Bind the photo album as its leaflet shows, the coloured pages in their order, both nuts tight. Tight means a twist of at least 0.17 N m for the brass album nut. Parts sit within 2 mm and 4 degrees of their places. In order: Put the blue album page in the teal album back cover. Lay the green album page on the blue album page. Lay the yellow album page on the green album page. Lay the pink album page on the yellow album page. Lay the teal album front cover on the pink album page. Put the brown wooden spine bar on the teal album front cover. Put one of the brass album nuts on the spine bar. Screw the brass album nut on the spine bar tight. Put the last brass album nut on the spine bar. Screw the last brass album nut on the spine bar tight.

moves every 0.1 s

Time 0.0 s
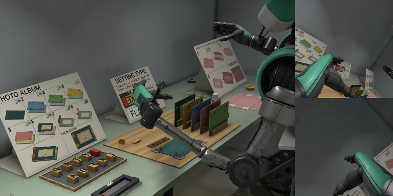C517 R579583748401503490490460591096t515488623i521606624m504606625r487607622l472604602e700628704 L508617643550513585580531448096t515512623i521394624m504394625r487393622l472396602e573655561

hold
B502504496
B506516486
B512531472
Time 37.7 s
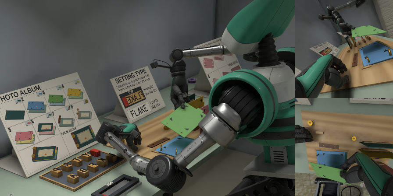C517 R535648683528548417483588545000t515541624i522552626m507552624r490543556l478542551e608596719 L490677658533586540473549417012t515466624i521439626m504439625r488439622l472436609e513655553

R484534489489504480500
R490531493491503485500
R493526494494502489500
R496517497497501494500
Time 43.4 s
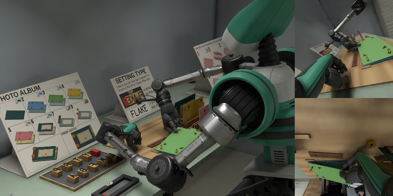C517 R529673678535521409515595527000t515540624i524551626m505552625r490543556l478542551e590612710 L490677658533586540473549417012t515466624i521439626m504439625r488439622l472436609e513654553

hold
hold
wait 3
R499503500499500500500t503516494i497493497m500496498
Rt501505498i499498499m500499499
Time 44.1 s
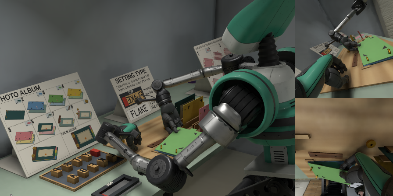C517 R529673678535521409515595528000t515539624i525551625m505552625r490543556l478542551e590612710 L490677658533586540473549417012t515466624i521439626m504439625r488439622l472436609e513654553

R499502500501499501500t500499500i500501500m500501500
R499502500502499501500t500499500m500502500
R499501500506498502500t500499500i500502500m500503500
R499500501510498503500t500499500i500503500m500504500e502486503
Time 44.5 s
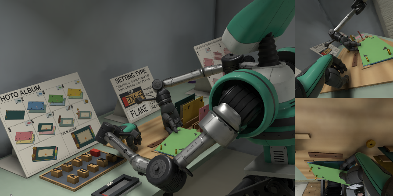C517 R529673678536526410513594532001t515536625i525552625m505552625r490543556l478542551e590610710 L490677658533586540473549417012t515466624i521439626m504439625r488439622l472436609e513655553

R498499501514496505500t501495499i500509500m500509500r500499502l500499501
R498499501517495506500t500493499i500509500m501511500r500498504l500499503 Lt497521503
R497499500518495506500t500496500r500497505l501498506 Lt497521503
R496500502517496506500i499503500m501503500r500499506l501499504
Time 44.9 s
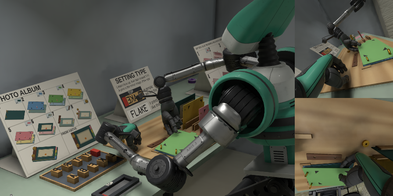C517 R529673679538545419505586550014t515531624i525560625m506561624r490542559l478541553e591603712 L490677658533586540473549417012t515466624i521439626m504439625r488439622l472436609e513654553

R494501505514497505500m500501501
R493501507511498504500t500501500m500500501r500501503l500500502
R493496509508498504500r500500502
R495488510506497507500m500499500r500500502
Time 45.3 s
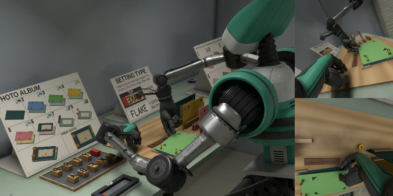C517 R526674682537563432496575566016t515532624i524562625m506563625r490541564l478540557e591599711 L490677658533586540473549417012t515466624i521439626m504439625r488439622l472436609e513654553

R498472513506495512500l500500501e520479509
R502457515507494518500r500499501l500500501e535472514
R507447518507493523500
R512448522507492525500
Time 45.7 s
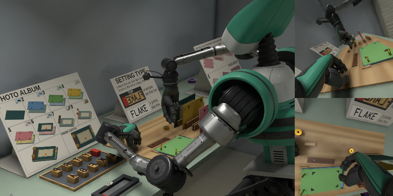C517 R527659688526576441474564572015t515532624i524562625m506562625r490540566l478540558e604590716 L490677658533586540473549417012t516466624i521439626m504439625r488439622l472436609e513655553

R518458531508491526500l501499501
R524470540508491527500
R529481548508491527500
R533488552508492528500
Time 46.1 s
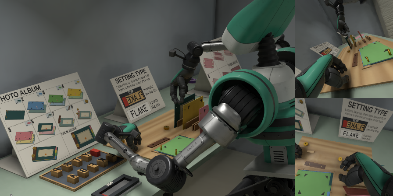C517 R535645704501588452444540572015t515532624i524562625m506562625r490540566l479539559e634591721 L490677658533586540473549417012t515466624i521439626m504439625r488439622l472436609e513655553

R536495553508492527500
R538499552508492527500
R539504549508492525500
R539509545507493523500
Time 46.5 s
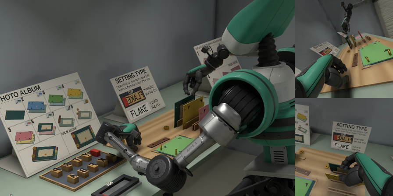C517 R549644725472587460426507567015t515532624i524562625m506562625r490540566l479539559e664603713 L490677658533586540473549417012t515466624i521439626m504439625r488439622l472436609e513655553

R532512537506495518500e536516474
R524512528504497512500e521512483
R512507516e509508492
hold
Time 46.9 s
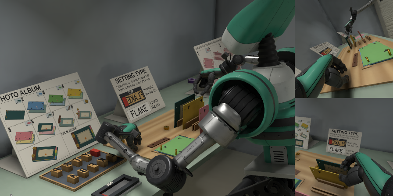C517 R559648737458583463423489563015t515532624i524562625m506562625r490540566l479539559e675608705 L490677658533586540473549417012t515466624i521439626m504439625r488439622l472436609e513655553

hold
R498501499500500500500
hold
hold
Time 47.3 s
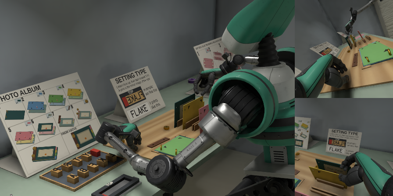C517 R559648737458583463423489563015t515532624i524562625m506562625r490540566l479539559e675608705 L490677658533586540473549417012t515466624i521439626m504439625r488439622l472436609e513655553

R498508497 Lt496521502
R498516493500500499500
R498521494
R499518498
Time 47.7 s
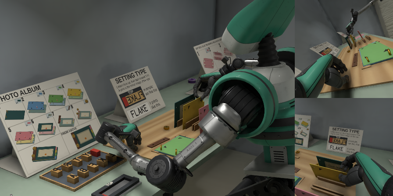C517 R559653735459583463423490563015t515532624i524562625m506562625r490540566l479539559e675608705 L490677658533586540473549417012t515466624i521439626m504439625r488439622l472436609e513655553

R499511501
R499505500
R499501500
hold
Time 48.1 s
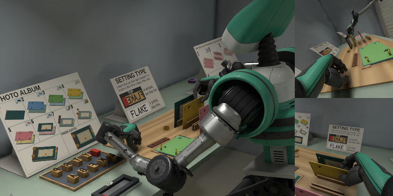C517 R559656735459583463423490563015t515532624i524562625m506562625r490540566l479539559e675607706 L490677658533586540473549417012t515466624i521439626m504439625r488439622l472436609e513655553

Rt500502500i500497500m500497500
Rt500505500i500495500m500495500
Ri500495500m500495500
Rt500504500i500495500m500495500
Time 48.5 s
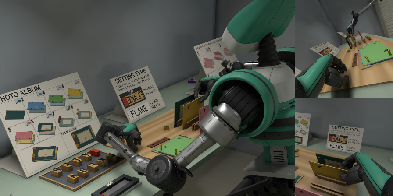C517 R559656735459583463423490563006t515536624i524557625m506557625r490540566l479539559e675607705 L490677658533586540473549417012t515466624i521439626m504439625r488439622l472436609e513655553

Rt500504500i500495500m500495500
Rt500504500i500495500m500495500
Rt500504500i500495500m500496500
Rt500503499i499498499m500498499
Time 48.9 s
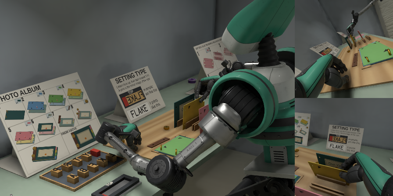C517 R559656735459583463423490563000t515538625i524553626m506553626r490540566l479539559e675607705 L490677658533586540473549417012t515466624i521439626m504439625r488439622l472436609e513655553

Rt501512495i498495497m500495496r500501498l500500499
Rt502520491i497492495m499491494r500500497l500500497 Lt497521503
Rt503522490i498490495m499490494r500500497l501500497
Rt503520491m499490495r500500497
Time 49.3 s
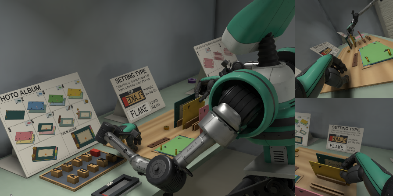C517 R559656735459583463423490563000t515541623i524552625m506552625r490540563l479539557e675607705 L490677658533586540473549417012t515466624i521439626m504439625r488439622l472436609e513655553

R498499500r500500497l501501498
R498494499i497490496r500500497l500500498
R497486498t502520492r500500497l500500498
R496475495r500500497l500500498
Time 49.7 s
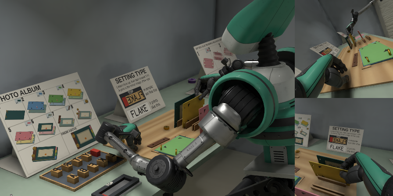C517 R558652734459583463423490563000t515541624i523552625m507552625r490540559l479539554e675607705 L490677658533586540473549417012t515466624i521439626m504439625r488439622l472436609e513655553

R494467493
R495476494r500501498l500501498
R497490498 Lt496521502
hold
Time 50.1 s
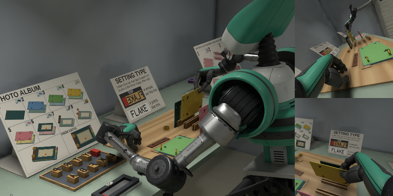C517 R557644733459583463423490563000t515541624i523552625m507552625r491541557l479540552e675607705 L490677658533586540473549417012t515466624i521439626m504439625r488439622l472436609e513655553

Rr499501499l500501499
R496497498498500498500
R486484486493500489500
R475471473487502479500r500502499
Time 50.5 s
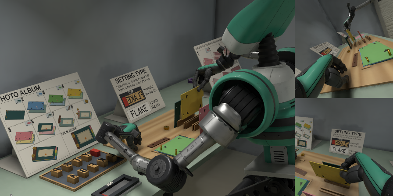C517 R554640729466584458423501563000t515541624i523552625m507552625r490541556l478541551e672606707 L490677658533586540473549417012t515466624i521439626m504439625r488439622l472436609e513655553

R468467465484503473500
R467473463484504471500
R468483461484503471500e434467522 Le502502500
R470494460484503471500
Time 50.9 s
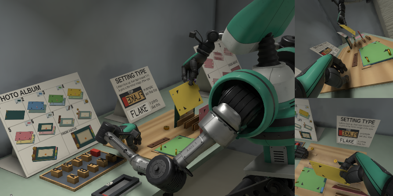C517 R543631713497580440435544562000t515541624i523552625m507552625r490543556l478541551e649595719 L490677658533586540473549417012t515466624i521439626m504439625r488439622l472436609e513655553

R471507459484503471500
R472519457483503472500
R475529458483503472500
R478535461483503472500e437501493
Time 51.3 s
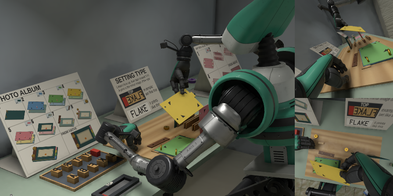C517 R534638695522560423463578550000t515541624i523553625m507552625r490543556l478541551e622589720 L490677658533586540473549417012t515466624i521439626m504439625r488439622l472436609e513655553

R482540465484503472500e440511490
R486542468485504474500e446519488
R490544474486504476500e454526487
R493539480488503481500
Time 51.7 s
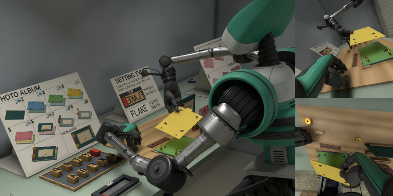C517 R530654682535532412497594533000t515541624i523553625m507552625r490543556l478541551e600595715 L490677658533586540473549417012t515466624i521439626m504439625r488439622l472436609e513655553

R496535485491502485500 Lt497521503
R497528489494501490500
R498518495497501494500
R499511499
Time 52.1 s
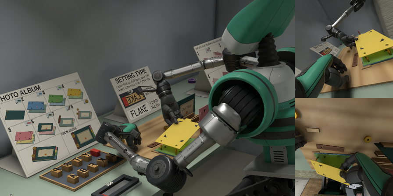C517 R529663678537521409510596526000t515541624i523552625m507552625r490543556l478541551e591604711 L490677658533586540473549417012t515466624i521439626m504439625r488439622l472436609e513655553

hold
Lt496521502
hold
hold
R498505501498499501500
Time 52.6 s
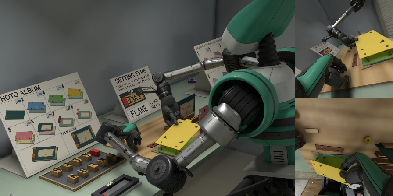C517 R529664678537521409509596526000t515541624i523552625m507552625r490543556l478541551e591604711 L490677658533586540473549417012t515466624i521439626m504439625r488439622l472436609e513655553

R498509501496499501500
R498508501
hold
hold
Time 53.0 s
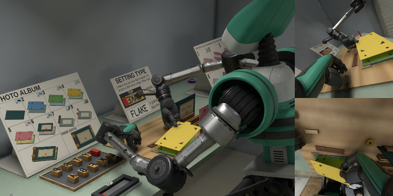C517 R529666679538518409508597523000t515541624i523553625m507552625r490543556l478541551e590607711 L490677658533586540473549417012t515466624i521439626m504439625r488439622l472436609e513655553

Lt496522502
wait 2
R499501500
R499502500
R499504500 Lt496521503
R499507500t502520491i498491496
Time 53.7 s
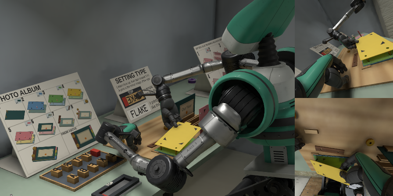C517 R529667679538518409508597523000t515541624i523552625m507552625r490543556l478541551e590607711 L490677658533586540473549417012t515466624i521439626m504439625r488439622l472436609e513655553

R499509500
R499510500
R499509500
R499508500
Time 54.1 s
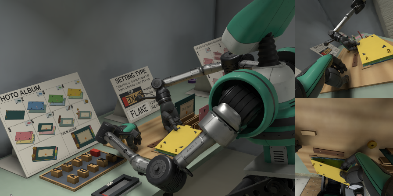C517 R529671679538518409508597523000t515541624i523553625m507552625r490543556l478541551e589609710 L490677658533586540473549417012t515466624i521439626m504439625r488439622l472436609e513655553

hold
hold
hold
hold
R499500501500499500500t501515494i499493497m499492496
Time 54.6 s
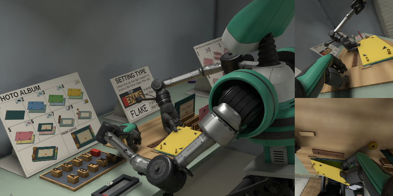C517 R529672679538518409508597523000t515541624i523553625m507552625r490543556l478541551e589610710 L490677658533586540473549417012t515466624i521439626m504439625r488439622l472436609e513655553

Rt500505498i500498499m499497499
R499500500501499500500t500499500i500501500m500501500 Lt497521502
R499501500503500501500t500499500
R499501500506499502500t500499500i500502500m500502500
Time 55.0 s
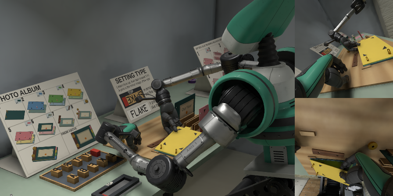C517 R529672679538521410507596526000t515539624i523554625m507554625r490543556l478541551e589609710 L490677658533586540473549417012t515466624i521439626m504439625r488439622l472436609e513655553

R499500500509499503500t500498500i500502500m500502500e503486503
R498500500514498505500t500494500i500506500m500507500r500499501l500499501 Lt496521502
R498500500517497506500i500506500m500507500r500499502l501498503
R498500501518497507500r500498506l501498505
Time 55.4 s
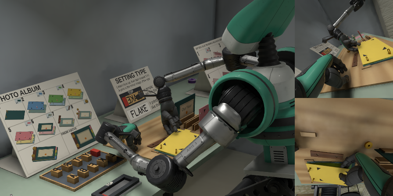C517 R528673679539541418499590544012t515533624i523560625m507561625r490542558l478540553e591603711 L490677658533586540473549417012t515466624i521439626m504439625r488439622l472436609e513655554

R497500502517497507500m499502500r500499504
R496502504515497506500t500499500
R494502505512498504500r500498503l500500502
R494500507509498504500r500498503
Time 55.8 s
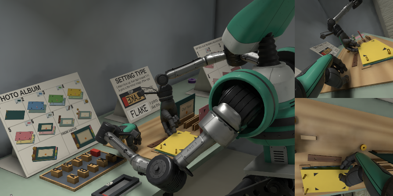C517 R527674681538558428491580559014t515532624i524561625m506562625r490540562l479539556e592597712 L490677658533586540473549417012t515466624i521439626m504439625r488439622l472436609e513655554

R497497510507498505500r500499503l500500502
R505486513506497511500r500500502l500500502
R515475515507496518500e545479518 L500508499
R525466518508494524500r500501501e567477521
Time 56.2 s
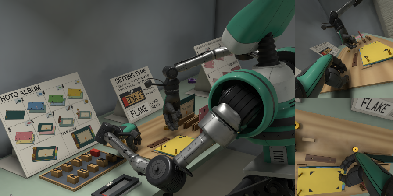C517 R530667687528572437473569567014t515532624i524561625m506562625r490539565l478539559e601592715 L490677658533586540473549417012t515466623i521439626m504439625r488439622l472436609e513655553

R533462522508493526500r500501501e581484518
R537464529508493526500e590499512
R538468534507493526500e592513502 Lt497520503
R539472538507493525500
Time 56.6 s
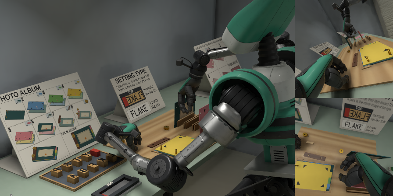C517 R544653699504585447444545569014t515532624i524561625m506562625r490540566l478539559e636590720 L490677658533586540473549417012t515467624i521439626m504439625r488439622l472436609e513654554

R541475539507494524500
R544481539507494524500
R546487537507494523500e576549458
R547495535507494522500
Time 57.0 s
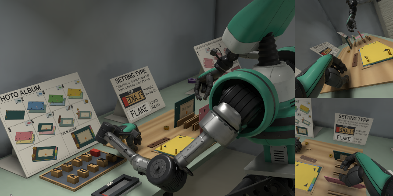C517 R561646715479587456427516567014t515532624i524561625m506562625r490540566l478539559e670605709 L490677658533586540473549417012t515466624i521439626m504439625r488439622l472436609e513654554

R545502532506495520500
R537506528505496515500
R527508521503498510500e519521471
R514506512501499505500
